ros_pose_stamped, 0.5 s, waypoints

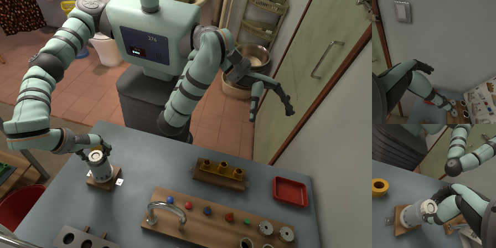R 539 35 142, -1 1 -100, -74 67 1, 32, tips 13 16 104, 18 61 105, 3 61 105. L 392 459 354, 65 47 -60, 56 -83 -5, 81, tips 13 10 103, 18 -89 104, 3 -89 105. Base. Camera 788 353 689, -65 -15 -75, -32 94 9
right_pose: {position: {x: 0.5392, y: 0.0348, z: 0.1420}, orientation: {x: 0.408, y: -0.913, z: -0.006, w: 0.001}}
right_gripper: {position: 0.0324}
right_thumb: {thumb_x: 0.0130, thumb_y: 0.0160, thumb_z: 0.1043}
right_index: {index_x: 0.0179, index_y: 0.0612, index_z: 0.1054}
right_middle: {middle_x: 0.0027, middle_y: 0.0607, middle_z: 0.1051}
left_pose: {position: {x: 0.3917, y: 0.4594, z: 0.3539}, orientation: {x: -0.859, y: -0.249, z: -0.420, w: 0.152}}
left_gripper: {position: 0.0806}
left_thumb: {thumb_x: 0.0127, thumb_y: 0.0103, thumb_z: 0.1033}
left_index: {index_x: 0.0178, index_y: -0.0890, index_z: 0.1043}
left_middle: {middle_x: 0.0034, middle_y: -0.0895, middle_z: 0.1053}
base: {forward: 0.0000, left: 0.0000, turn_left: 0.000}

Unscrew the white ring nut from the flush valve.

right_pose: {position: {x: 0.5397, y: 0.0345, z: 0.1425}, orientation: {x: 0.569, y: -0.822, z: 0.003, w: -0.003}}
right_gripper: {position: 0.0191}
right_thumb: {thumb_x: 0.0135, thumb_y: 0.0158, thumb_z: 0.1042}
right_index: {index_x: 0.0183, index_y: 0.0613, index_z: 0.1055}
right_middle: {middle_x: 0.0027, middle_y: 0.0599, middle_z: 0.1052}
left_pose: {position: {x: 0.3914, y: 0.4595, z: 0.3540}, orientation: {x: -0.859, y: -0.249, z: -0.420, w: 0.153}}
base: {forward: 0.0001, left: 0.0000, turn_left: 0.000}
